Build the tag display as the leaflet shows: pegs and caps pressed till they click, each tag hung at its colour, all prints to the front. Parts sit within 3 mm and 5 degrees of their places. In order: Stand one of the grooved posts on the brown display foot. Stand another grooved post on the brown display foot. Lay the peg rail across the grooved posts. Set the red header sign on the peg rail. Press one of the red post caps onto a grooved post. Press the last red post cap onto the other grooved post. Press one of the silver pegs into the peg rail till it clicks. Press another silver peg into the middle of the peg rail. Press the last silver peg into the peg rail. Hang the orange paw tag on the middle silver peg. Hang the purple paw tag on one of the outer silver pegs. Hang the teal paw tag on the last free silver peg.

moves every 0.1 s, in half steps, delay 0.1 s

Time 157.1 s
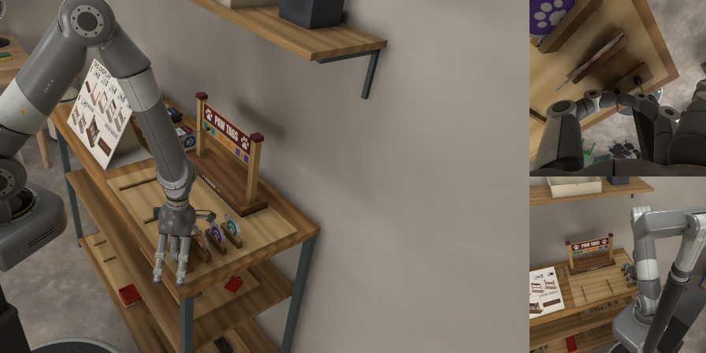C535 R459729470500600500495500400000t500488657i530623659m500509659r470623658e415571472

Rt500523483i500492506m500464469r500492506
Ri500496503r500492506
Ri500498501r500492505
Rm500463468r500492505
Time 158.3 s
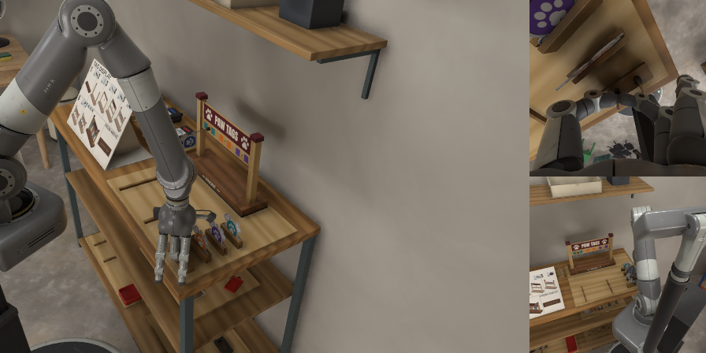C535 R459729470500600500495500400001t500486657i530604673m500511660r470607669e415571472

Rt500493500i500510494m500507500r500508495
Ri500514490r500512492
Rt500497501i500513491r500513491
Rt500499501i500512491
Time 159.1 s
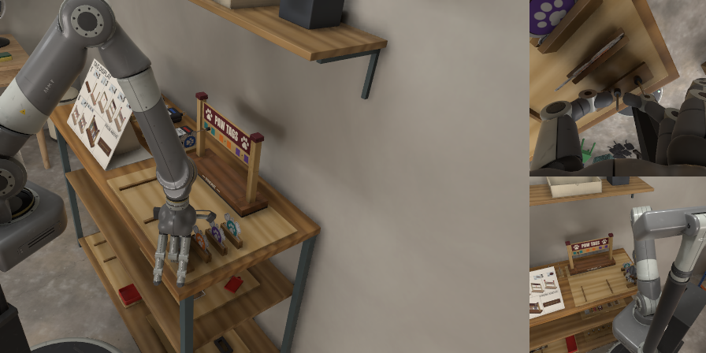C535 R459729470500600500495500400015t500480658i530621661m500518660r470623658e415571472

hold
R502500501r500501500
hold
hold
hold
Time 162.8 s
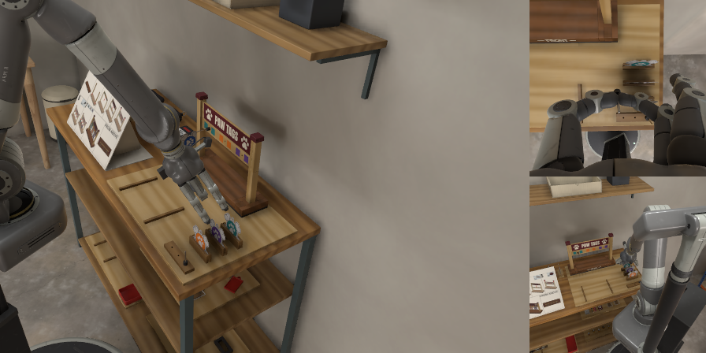C535 R470694499536589526559500419000t500489657i530595677m500509659r470595676e389555454

R508488533503484483500
R506488532502484485500
R508490528502486485500
R507492527501488487500
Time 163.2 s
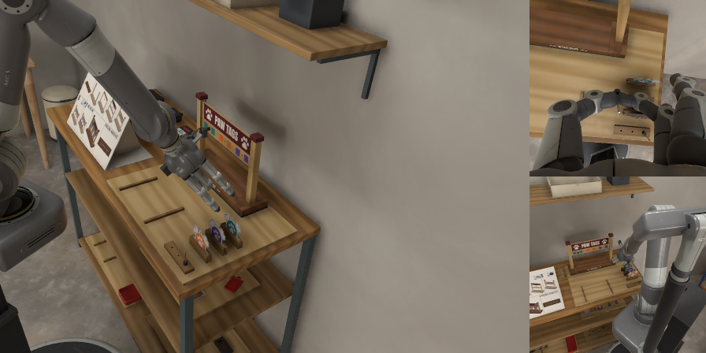C535 R472692505543585531567493426000t500489657i530595677m500509659r470595676e392556449

R506492529499486486500
R505490538499482478500
R508486556498474468500e538512479
R511484574495466457500e549518497
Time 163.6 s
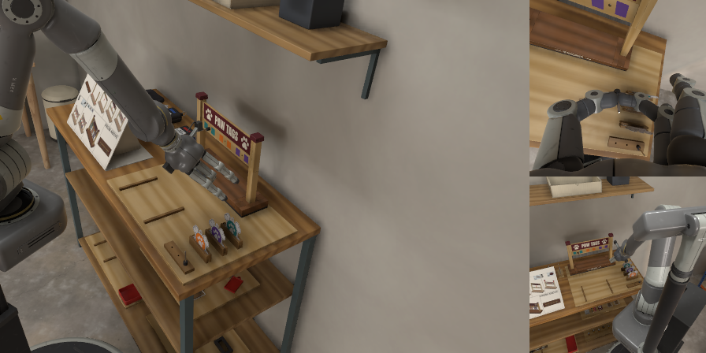C535 R474689514552577537575480437000t500489657i530595677m500509659r470595676e398557444

R508488591494460448500e563528512
R505492592491460441500e572536527
R501496587490464440500e576544544
R499500583487470441500e580554558
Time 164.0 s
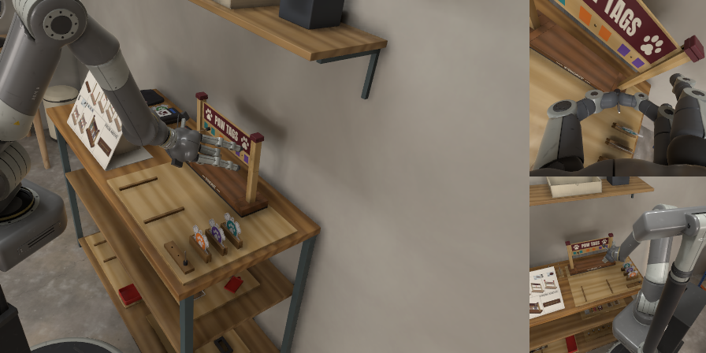C535 R476686533567555549574444462000t500489657i530595677m500509659r470595676e412564450

R497506578483474439500e581564570
R495510574482476438500
R495516570481480435500
R497520563481484435500
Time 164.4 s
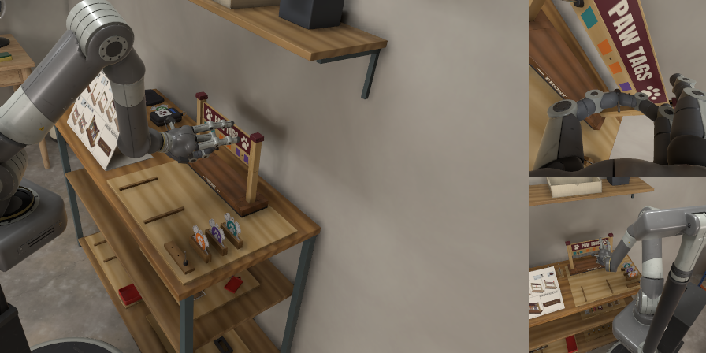C535 R476687549577529556545412483000t500489657i530595677m500509659r470595676e428579466

R498522557481488439500
R500520547482492445500e540592573
R501516533486496457500
R503514518490498470500
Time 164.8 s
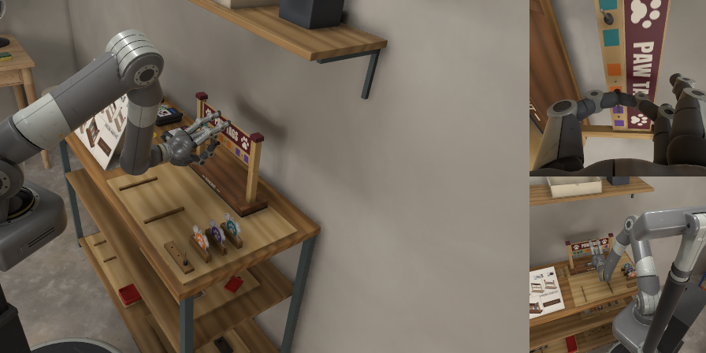C535 R476690560580504560507400498000t500489657i530595677m500509659r470595676e436597482

R502508508496498484500
R501502503499500495500
hold
hold
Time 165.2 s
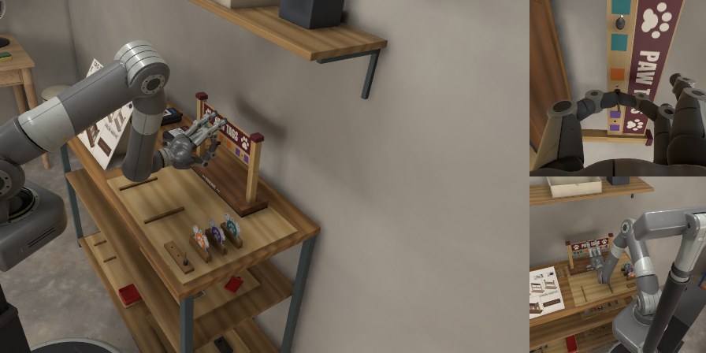C535 R476691561580500560500400500000t500489657i530595677m500509659r470595676e437600484

R503500502497500505500
R507500504494502510500t500522484m500463466r500499500
R508498507489502514500
R509496508487502518500
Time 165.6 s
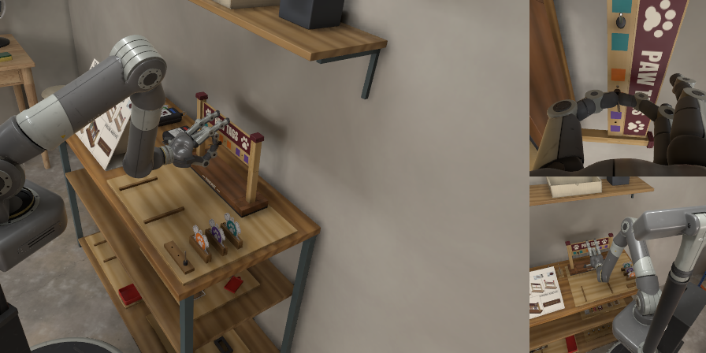C535 R477691562580508559506400505000t500489657i530595677m500509659r470594677e434595484

R511496509487502518500
R510496511489502514500
R512498512492502509500
R513500510
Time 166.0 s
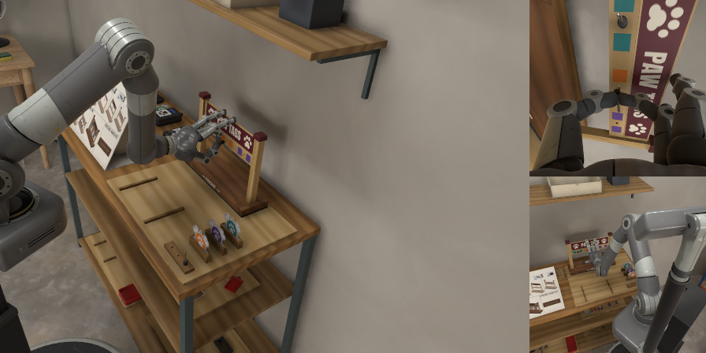C535 R480691564580520557516402512000t500489657i530596676m500509659r470595676e429588482

R512500507
R509498505
R503496502
R503496502499500502500
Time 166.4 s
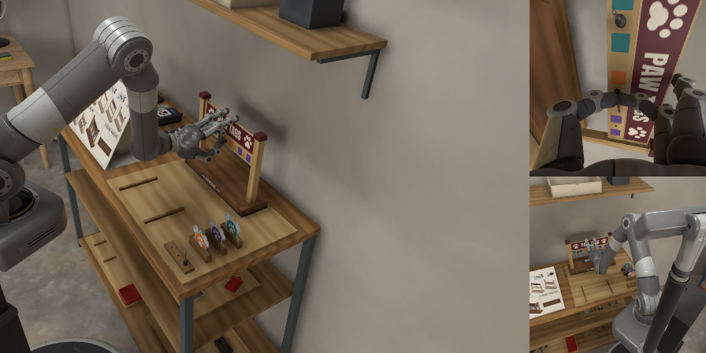C535 R481690565580521556517402512000t500489657i530595676m500509659r470595676e428587482

R505498503498500503500
R503500502496500507500
R503502502494500506500
R505504503495500504500
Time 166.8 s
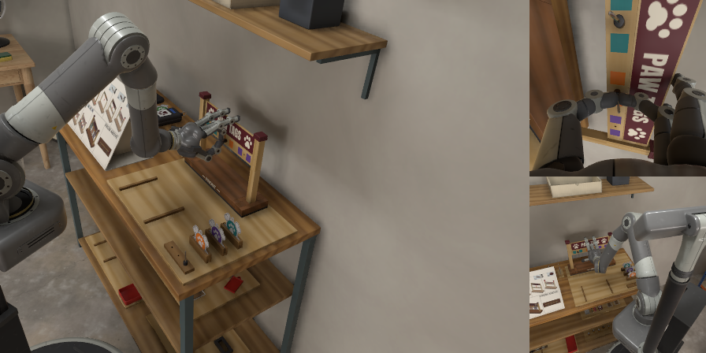C535 R481690565579525556520403515000t500489657i530595676m500509659r470595676e426585481

R503504502498500503500
hold
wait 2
Ri500493502r500494502
Ri500495500r500495501
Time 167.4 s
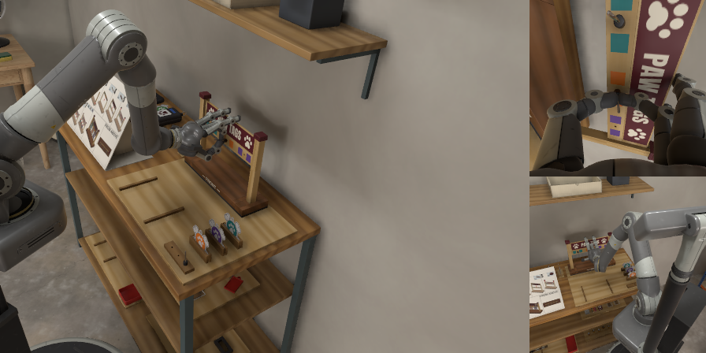C535 R482690565579527556522404516000t500489657i530594676m500509659r470594676e426584481

Ri500497500
R503506502r500497500
hold
hold
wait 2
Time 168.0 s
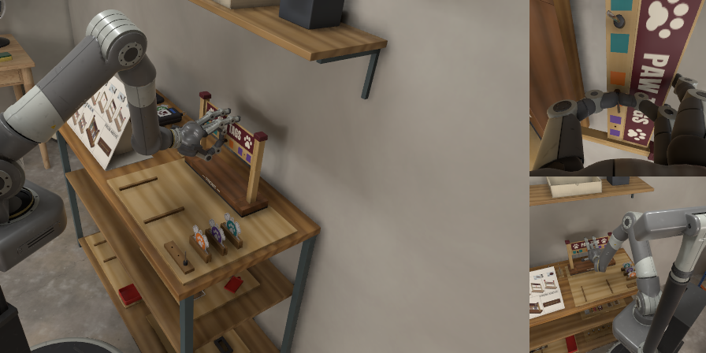C535 R482690566579527556522404516000t500489657i530593676m500509659r470593675e426584481

hold
R503508502501500498500
R503512502503500495500
R505514503506500494500
R509516505507500492500
R510518506505500491500
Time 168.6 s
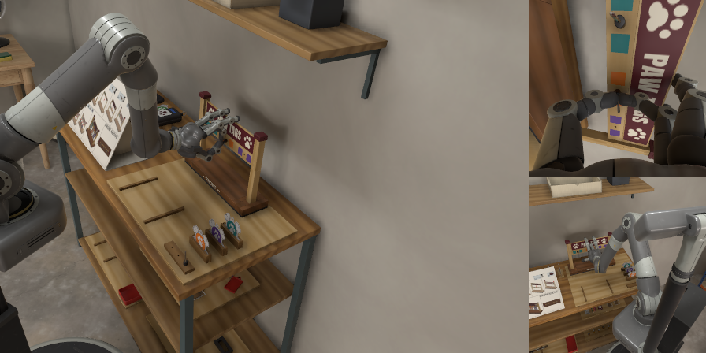C535 R482690566579522557518402513000t500489656i530594675m500509659r470594675e429588483

R510518506504500493500
R512518507505500496500
R515518509505500496500
hold
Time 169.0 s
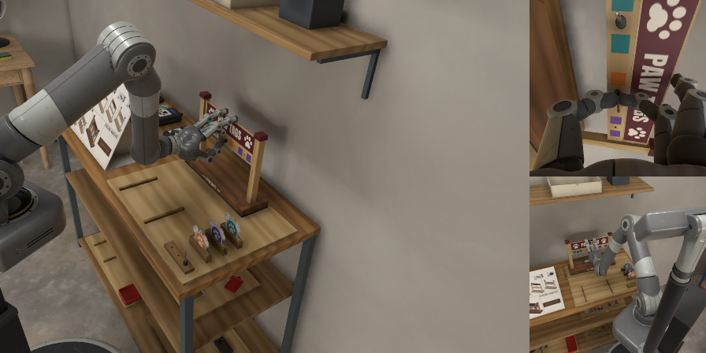C535 R482691566580515558512401509000t500489656i530594675m500510659r470594675e431592484

R515518509501500498500
hold
hold
hold
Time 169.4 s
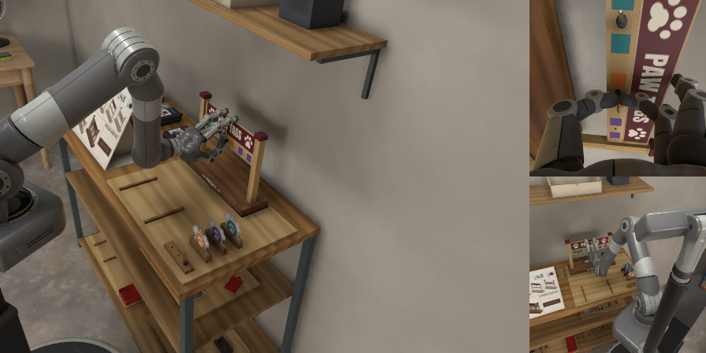C535 R483691567581512558509401507000t500489656i530595675m500510659r470594675e432594485

hold
R510514503499502502500t500508495i500529483m500473481r500527485
R508510502500502500500t500511493i500524487m500479487r500524487
R504508500503500499500t500520486i500511494m500467474r500512494
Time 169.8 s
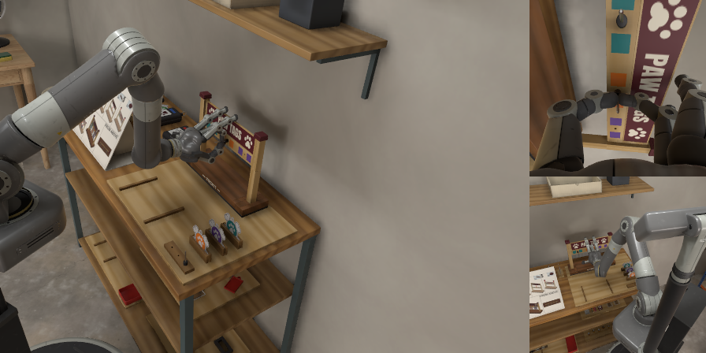C535 R483691566581511558509401507000t500489656i530615665m500509659r470613665e432594485

R501506498504500498500t500523483i500494504m500463469r500493505
R499504497507500492500i500492506r500492505
R497504498508500486500i500492505r500492505
R496504495507500488500i500492505r500492505
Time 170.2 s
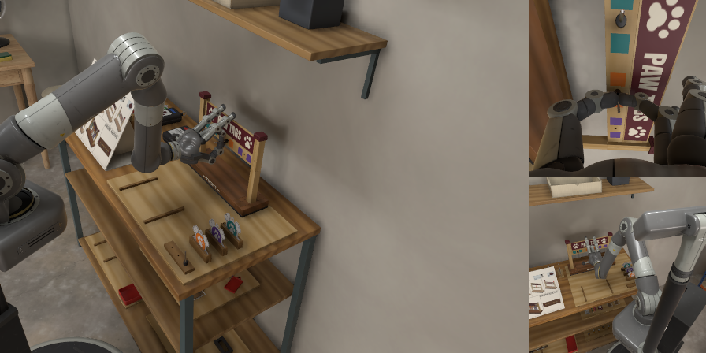C535 R482691566581503558503400502000t500489657i530609669m500509659r470607670e435599486

R494502494508500491500m500463468r500492505
R492502493506500494500i500494503r500491504
R496502495503500495500
Rt500523482i500495502r500495502
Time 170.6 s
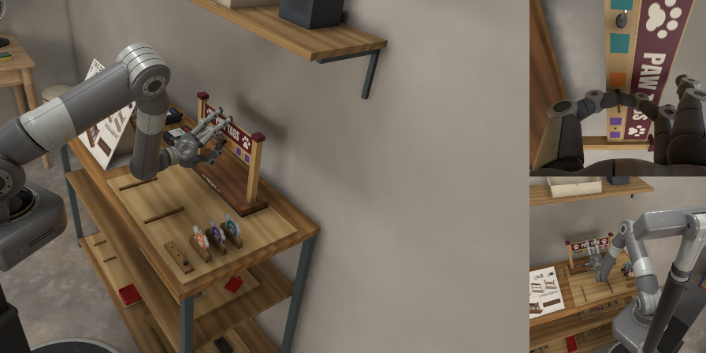C535 R481692565581497558498400498000t500489657i530601674m500509659r470597675e437603487

R500500500i500495502
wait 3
Rt500512492m500478486
Rt500501500i500501500m500499500
Rt500498500m500501500
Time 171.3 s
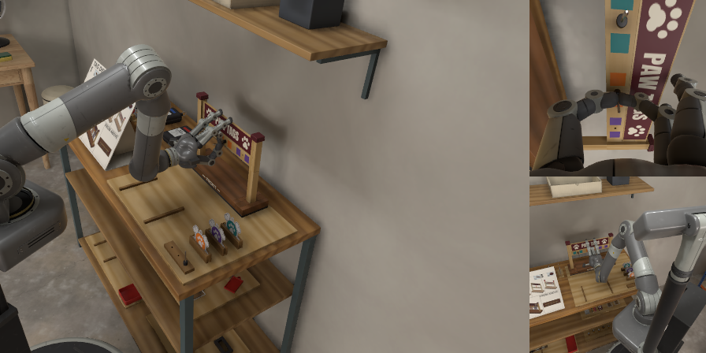C535 R481692565581496558497400498000t500489657i530596676m500509659r470595676e438604487

Rt500497500m500502500
Rt500496499m500502499
Rt500492500i500507496m500507500r500509496
Ri500516491m500508500r500519490
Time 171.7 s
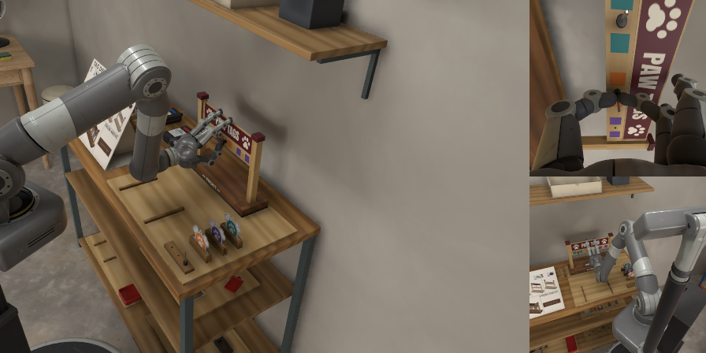C535 R481692565581496558497400498004t500485657i530597675m500512660r470595676e438604487

Rt500495501i500519488m500505500r500520488
Ri500516489m500502500r500516489
Ri500512491r500512490
R498500499i500508493r500509493
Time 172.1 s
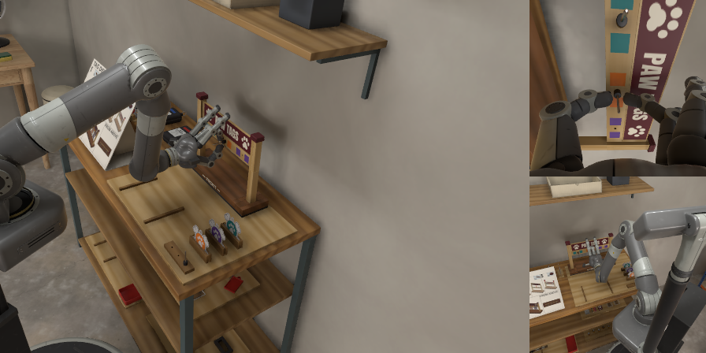C535 R481692565581496558497400498016t500480658i530618663m500519660r470617663e438604487

R495500497i500505496
R489500491r500503498e507504492
R483500485i500504496
R476500481i500502498
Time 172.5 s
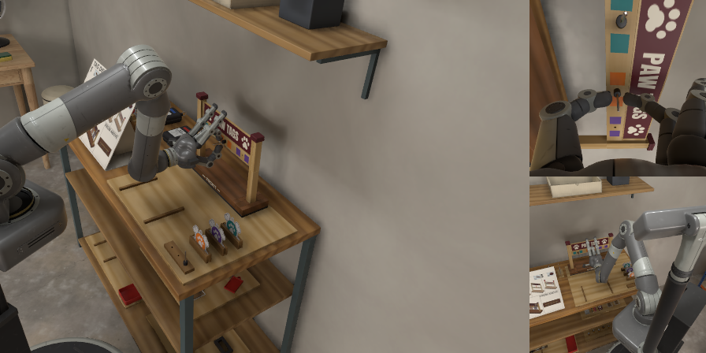C535 R479692564581496558497400498016t500479658i530623659m500519660r470625657e439604486

R472498481i500502498
R475500483i500503497
R483500485
R489502491
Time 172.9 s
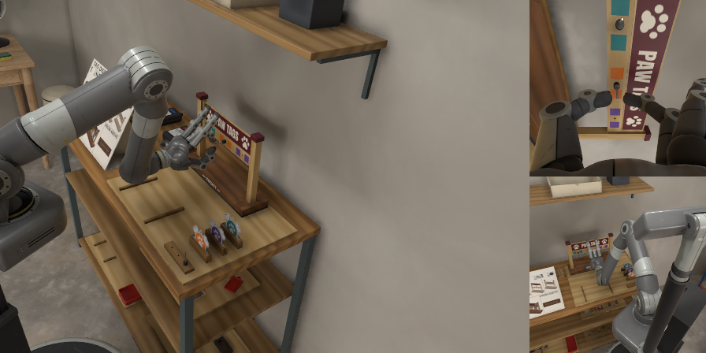C535 R474692560581497558497400498016t500479658i530622659m500519660r470625657e439604485

R495500497
Ri500504496
hold
hold
R498500496495500501500t500501500
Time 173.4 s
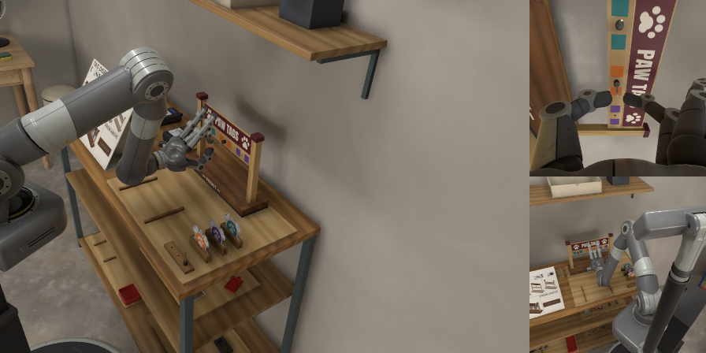C535 R473692559581496558497400498016t500479658i530622659m500519660r470625657e439604484

R496500491484500504500
R494498482473500507500
R492498474462498509500
R492500467452494510500
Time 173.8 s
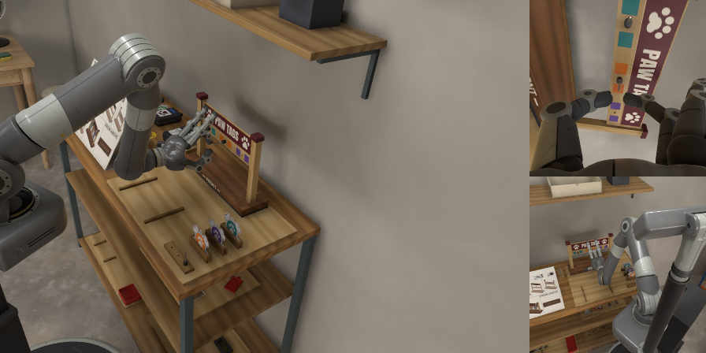C535 R472692555581511558501401517016t500480658i530622659m500519660r470625657e432592483

R492502460445492514500
R493502454446490516500m500499500
R492504451449488516500e425418446
R494506448449484516500e428432445
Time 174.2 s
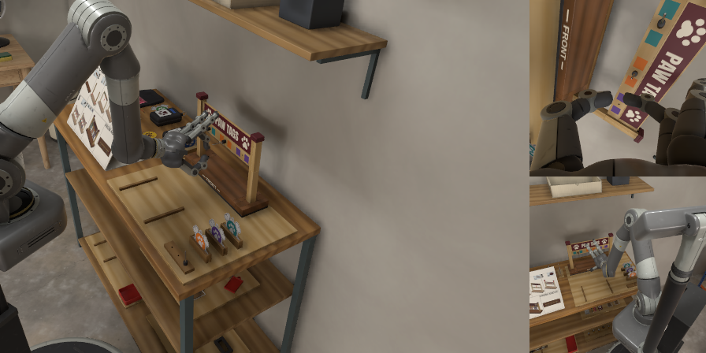C535 R470693546574541554507416555015t500480658i530622659m500518660r470625657e415572474

R497506447447482517500e428440449
R495506446449480518500
R495508443451476519500
R497510440452474522500
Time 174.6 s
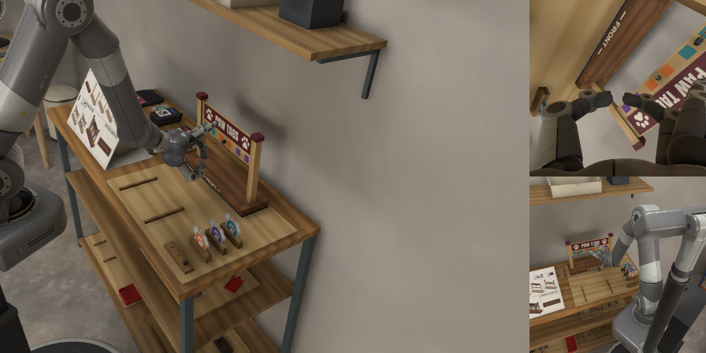C535 R469695533559568543504444583015t500480658i530622659m500518660r470625657e401561465

R499512436453472523500
R498512438458470524500
R499512436460470523500
R500516427460468527500
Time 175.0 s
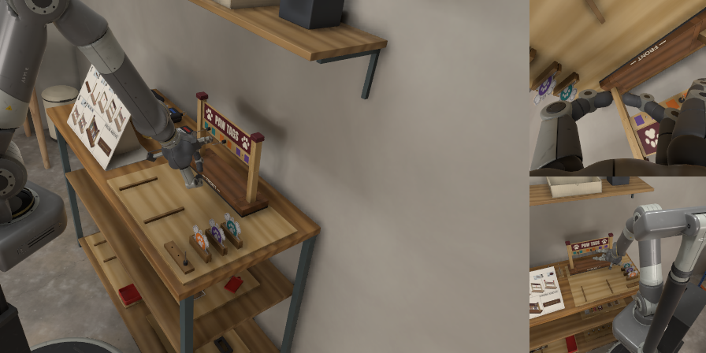C535 R468698519538588529490473596015t500480658i530622659m500518660r470625657e393558465

R500520416459464529500e519508507
R501524402463462531500e539512498
R502526396464464532500e547518500
R499528397472470527500e546518497
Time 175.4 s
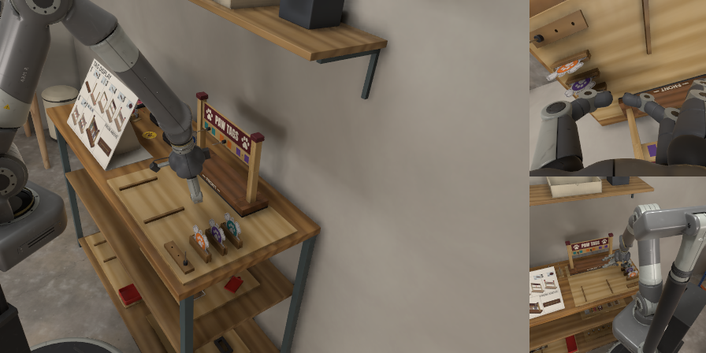C535 R467702498512599510466495594015t500480658i530622659m500518660r470625657e398560465

R498532396480478521500
R494536394487486513500
R496538395493494508500
R495538408
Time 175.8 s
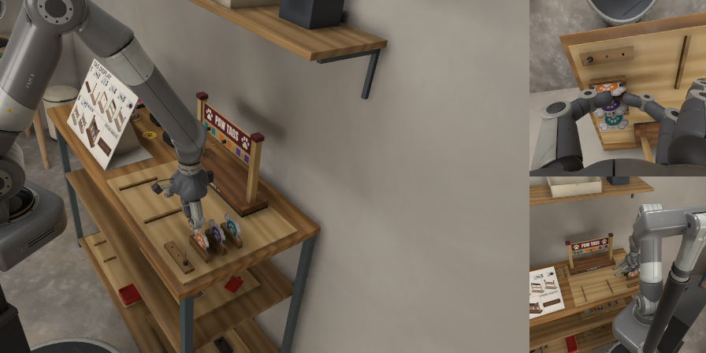C535 R466710475500600501455499589015t500480658i530622659m500518660r470625657e406563460

R495536422
R498528445
R499520467
R498512485
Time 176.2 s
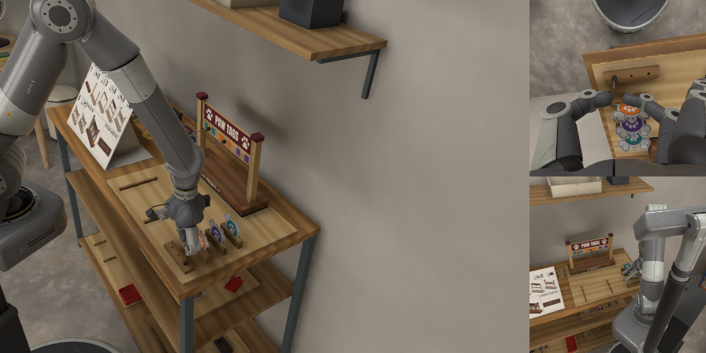C535 R465716462500600501455499589015t500480658i530622659m500518660r470625657e411564456

hold
R500500500
hold
hold
R500506500
